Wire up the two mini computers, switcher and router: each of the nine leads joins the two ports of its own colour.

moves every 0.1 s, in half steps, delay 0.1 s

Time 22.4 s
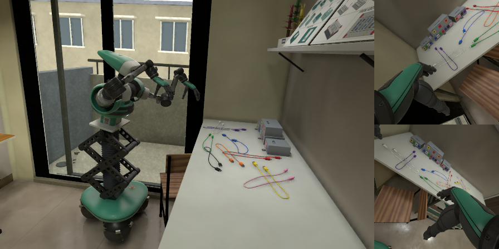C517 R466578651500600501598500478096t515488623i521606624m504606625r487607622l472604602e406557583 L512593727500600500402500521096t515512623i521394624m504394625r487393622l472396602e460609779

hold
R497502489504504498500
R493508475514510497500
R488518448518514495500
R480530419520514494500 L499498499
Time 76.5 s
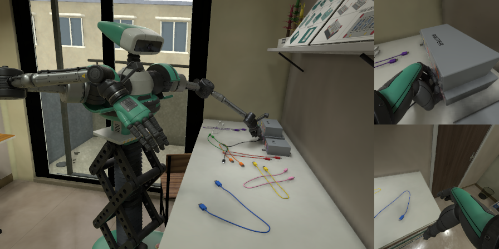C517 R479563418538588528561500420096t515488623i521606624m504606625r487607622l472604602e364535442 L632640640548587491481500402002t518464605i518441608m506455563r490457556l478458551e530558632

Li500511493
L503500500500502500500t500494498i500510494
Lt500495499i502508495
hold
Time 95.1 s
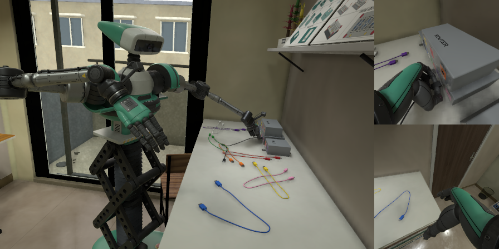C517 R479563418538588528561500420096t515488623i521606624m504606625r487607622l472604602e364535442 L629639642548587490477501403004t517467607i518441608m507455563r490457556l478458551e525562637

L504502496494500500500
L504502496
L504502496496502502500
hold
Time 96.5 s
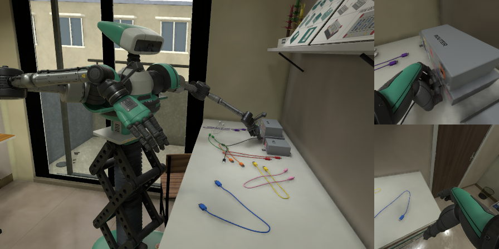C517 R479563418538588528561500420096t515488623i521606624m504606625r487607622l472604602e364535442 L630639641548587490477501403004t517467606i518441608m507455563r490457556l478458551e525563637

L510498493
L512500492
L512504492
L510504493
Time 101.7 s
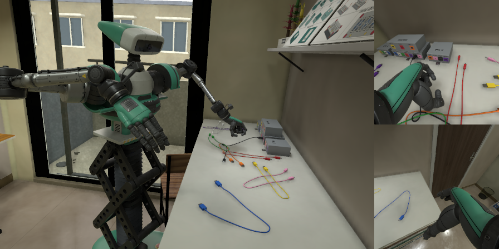C517 R479563418538588528561500420096t515488623i521606624m504606625r487607622l472604602e364535442 L582622593519589459409501458016t517475606i517431607m507457574r490459566l479461560e503532655

L442514424500536500500
L446516428501536501500
L452518434501536501500
L458520439501536501500
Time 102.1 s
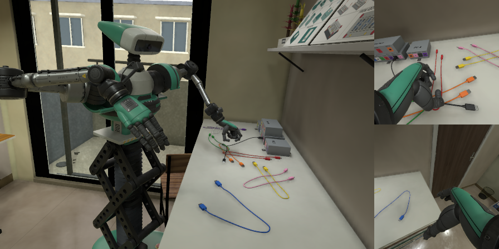C517 R479563418538588528561500420096t515488623i521606624m504606625r487607622l472604602e364535442 L569625577508590457401501484016t517475606i517431607m507457574r490459566l479461560e505534654

L463524446501536501500
L471526454501536501500
L479526461500534500500
L486522474501528499500
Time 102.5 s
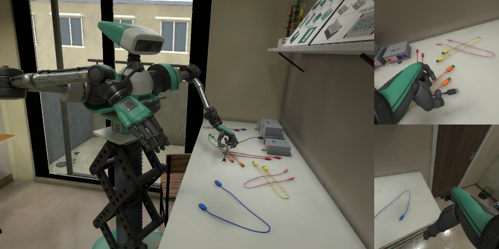C517 R479563418538588528561500420096t515488623i521606624m504606625r487607622l472604602e364535442 L561630566495590457401500511016t517475606i517431607m507457574r490459566l479461560e509539653

L494518483501522499500
L498510493500512500500
hold
hold
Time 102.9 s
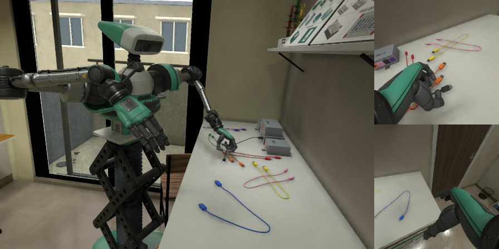C517 R479563418538588528561500420096t515488623i521606624m504606625r487607622l472604602e364535442 L559634563490591459403501525016t517475606i517431607m507457574r490459566l479461560e511542652

L501500501500500500500
hold
L497508492
L492522476t501496499i501504499m500500499l500500499
L492532468t501498500i500502500m500499500l500501500
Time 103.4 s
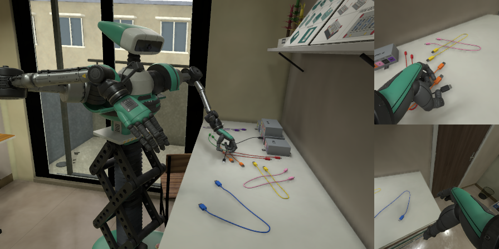C517 R479563418538588528561500420096t515488623i521606624m504606625r487607622l472604602e364535442 L559635562490591459403501525016t517474606i517431607m507457574r490459566l479461560e512543651

L492532468t500497499i500502499l500501500
L492528471t501493498i501506498m500500498r500500498l500500498
L492524476500498500500t500501500i500501500m499500500r500501500l500499500
L492520482t500497499i500504499m500500499r500500499l500499499
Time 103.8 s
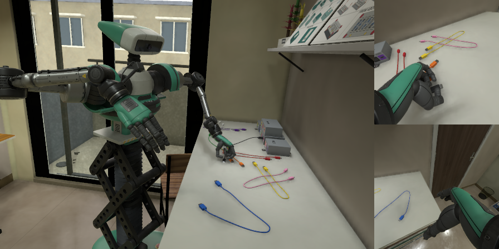C517 R479563418538588528561500420096t515488623i521606624m504606625r487607622l472604602e364535442 L557642555490591459403500525007t518469605i518436606m507456573r490459565l479461558e516551648

L497516489t499503502i499498502m500500501r500500501l500500501
L500514494t500502501m500500501r500500501
L498514496r500500502
L498514496
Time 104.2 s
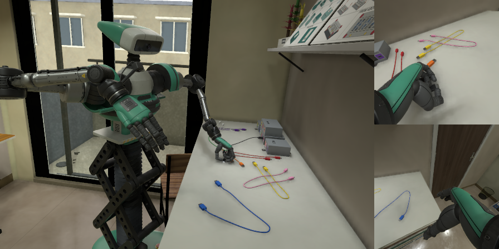C517 R478563418538588528561500420096t515488623i521606624m504606625r487607622l472604602e364535442 L557644553492591459403502524010t517471606i517435608m506456574r490460565l478461559e517554647

L498514496r500499502
hold
hold
L498512496
L497508497r499498502
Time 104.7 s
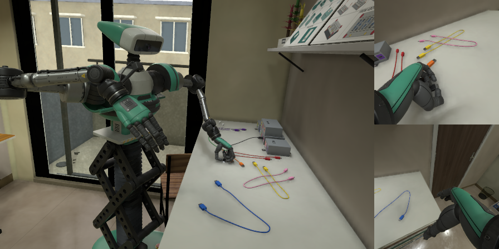C517 R478563418538588528561500420096t515488623i521606624m504606625r487607622l472604602e364535442 L557644553493591460403502523011t517472606i517435608m506456574r490461565l478461559e517555647

L500508503
L503508508
L505508515r500499502
L505508518
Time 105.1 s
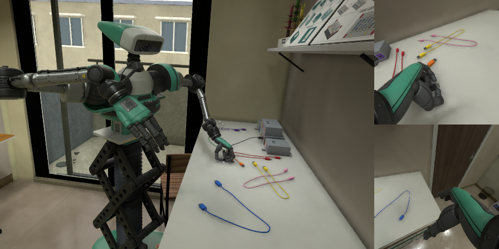C517 R479563418538588528560500420096t515488623i521606624m504606625r487607622l472604602e364535442 L557644554492591459403502524011t517472606i518435608m506456574r489459566l478461559e517554647

L506506520
L506504520500500503500
L503506514i500499500
L502508507
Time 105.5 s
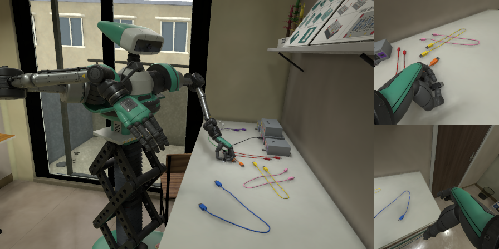C517 R479563418538588528560500420096t515488623i521606624m504606625r487607622l472604602e364535442 L558644557491591459403501524011t517472606i517435608m506456574r490459568l478461559e516552648

Lr500501499
Lt500498500i500502500
Lt500495500i500505500
Lr500500499
Li500504500
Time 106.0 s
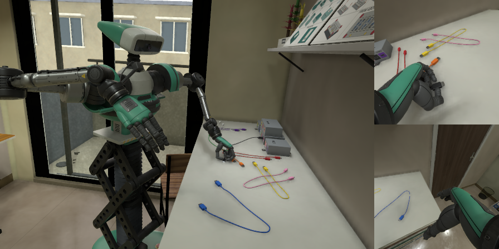C517 R479563418538588529561500420096t515488623i521606624m504606625r487607622l472604602e364535442 L558644558491591459403501524008t517470606i518437608m506456574r490460567l478461559e516552648

Lt500498500i500502500
Lt500502500i500501499
Lt501500499i501504498m500500499r500500498l501500499
Lt501497498i501506497m500500497r500500497l501500497
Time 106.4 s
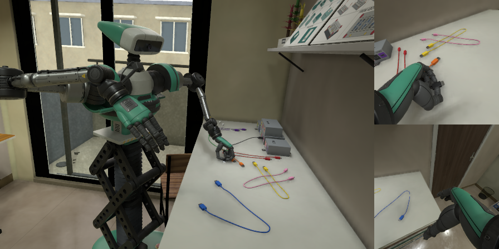C517 R479563418538588529561500420096t515488623i521606624m504606625r487607622l472604602e364535442 L558644558491591459403501524005t517468606i518439608m506457574r490460566l478461559e516552648

Lr500500497
Lt500494498i501506498m501500497r500500497l501500497
Lm501500497r500500497
Lm500500497r500500497l501499498
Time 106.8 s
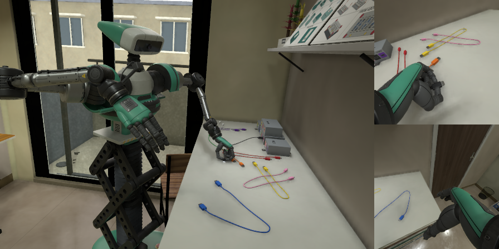C517 R479563418538588528561500420096t515488623i521606624m504606625r487607622l472604602e364535442 L558644558491591459403501524004t518467606i518441608m506456570r490460562l479461556e516552648

Lt500495498m500500497r500500497l500500498
Lt500496498i501505498m500500497l500500498
Lt500497498i501504498m500500497r500499497l500499498
Lt499497499r500499498
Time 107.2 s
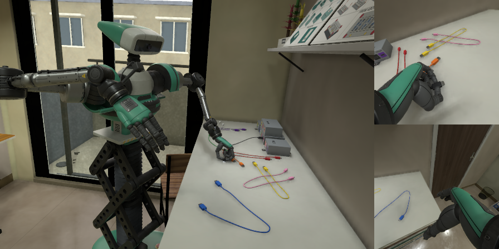C517 R479563418538588528561500420096t515488623i521606624m504606625r487607622l472604602e364535442 L558644558491591459403501524003t518467606i519441608m506456566r490460559l479460553e516552648

Lt499498499m500499499r500499499
L499498501i500504499r500498500
L497490503l500500501
L493480502m500500501r500499501
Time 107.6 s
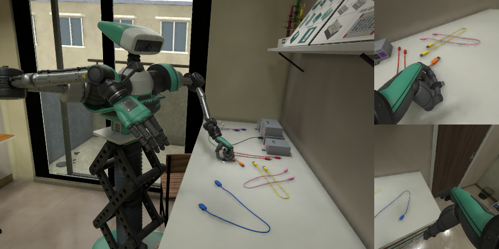C517 R479563418538588528561500420096t515488623i521606624m504606625r487607622l472604602e364535442 L558644558490591459403500524004t518467606i518440608m506456565r490458558l479459552e516552648

L487472502t500499499i500503498m500500502l500500501
L486472501r500501502l500500502
L489476503m500500502
L493486502m500501502r500501502l501501502
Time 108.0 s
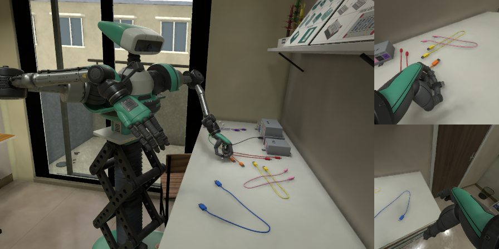C517 R479563418538588528561500420096t515488623i521606624m504606625r487607622l472604602e364535442 L555639558490591459403500524004t518467606i518440608m506456566r490458560l478459554e514548650

hold
hold
hold
L505478513500496500500
L512458525500492500500
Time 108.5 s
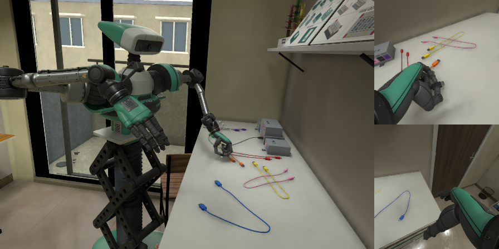C517 R479563418538588528561500420096t515488623i521606624m504606625r487607622l472604602e364535442 L555638558490591459403500524003t518467606i518440608m506457568r490459561l479460555e513546650

L518452533500480500500
L521458533499470501500
L528466534499466501500
L533470536500464500500
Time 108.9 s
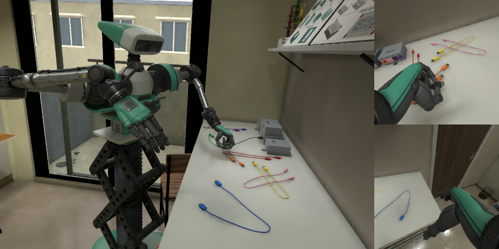C517 R479563418538588528561500420096t515488623i521606624m504606625r487607622l472604602e364535442 L558629565496590458401500510003t518467606i518440608m506457568r490459561l479460555e509538652

L537476537500464500500
L541480538500464500500
L547484541500464500500
L548486542500466500500
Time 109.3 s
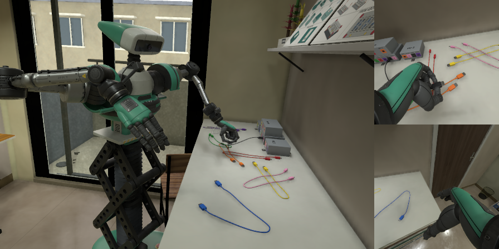C517 R479563418538588528561500420096t515488623i521606624m504606625r487607622l472604602e364535442 L567623573507590458401500483003t518467606i518440608m506457568r490459561l479460555e507535653

L550492541500466500500
L554496539500464500500
L555500538500464500500
L555504538500464500500
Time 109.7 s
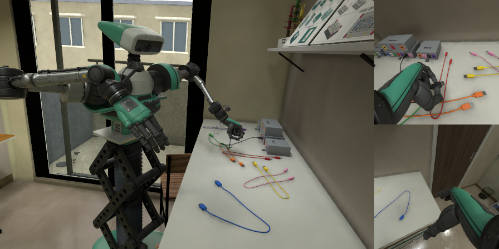C517 R479563418538588528561500420096t515488623i521606624m504606625r487607622l472604602e364535442 L578621582518590461409500458003t518467606i518440608m506457568r490459561l479460555e508537653

L555508538500464500500
L557510536500464500500
L556512533501464499500
L555516532501464499500
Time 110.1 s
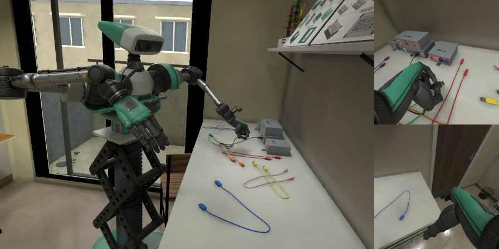C517 R479563418538588528561500420096t515488623i521606624m504606625r487607622l472604602e364535442 L591623590527590466424499435003t518467606i518440608m506457568r490459561l479460555e513543651

L553518528500464500500
L552522526500464500500
L549524524501466499500
L546526521500464497500
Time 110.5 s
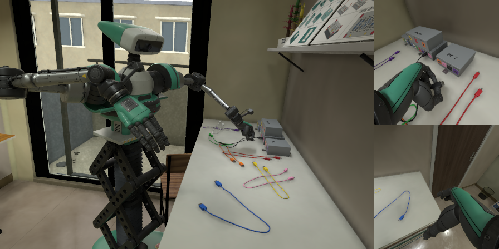C517 R479563418538588528561500420096t515488623i521606624m504606625r487607622l472604602e364535442 L603627597536590475444499417003t518467606i518440608m506457568r490459561l479460555e519552646

L545528517500464497500
L540530513500464500500e532542453
L533532509500466500500e532538451
L527530503501468499500
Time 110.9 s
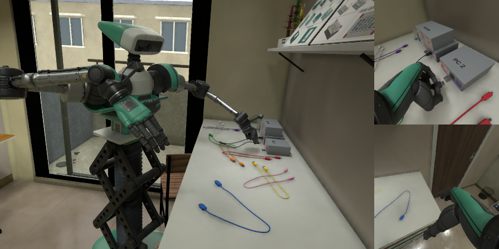C517 R479563418538588528560500420096t515488623i521606624m504606625r487607622l472604602e364535442 L613633601542590485468499405003t518467606i518440608m506457568r490459561l479460555e525562637

L518526501501474499500
L514518499500480500500
L506510500
L501502499
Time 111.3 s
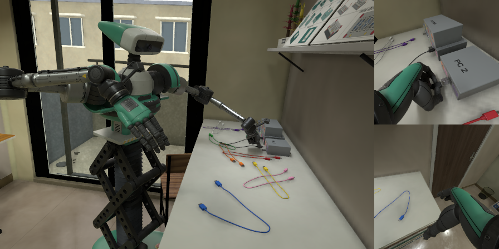C517 R479563418538588528561500420096t515488623i521606624m504606625r487607622l472604602e364535442 L618639602544590494487500401003t518467606i518440608m506457568r490459561l479460555e530569628

L500500500501500499500
hold
hold
L504498501
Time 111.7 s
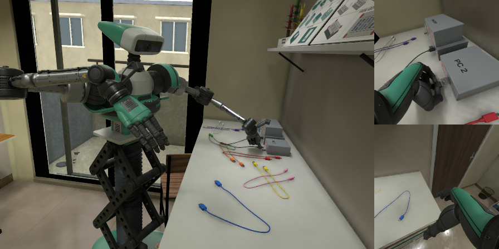C517 R479563418538588528561500420096t515488623i521606624m504606625r487607622l472604602e364535442 L618639602544589495489500401003t518467606i518440608m506457568r490459561l479460555e530569627

L510496501499502499500
L514494499500502497500
L514494499
L511496500
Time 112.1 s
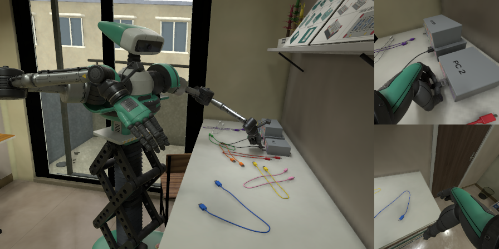C517 R479563418538588528561500420096t515488623i521606624m504606625r487607622l472604602e364535442 L620639602545589494488500401003t518467606i518440608m506457568r490459561l479460555e531569626

L510498498499500499500
L507500498
L506500500
L506500500
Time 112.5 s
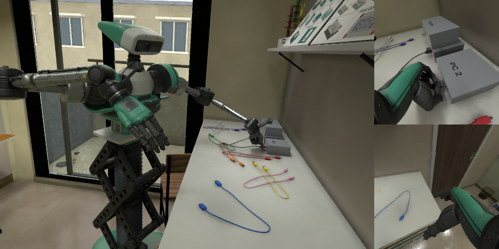C517 R479563418538588528561500420096t515488623i521606624m504606625r487607622l472604602e364535442 L622638601546589494488500401003t518467606i518440608m506457568r490459561l479460555e531570625

L507498498
hold
hold
hold
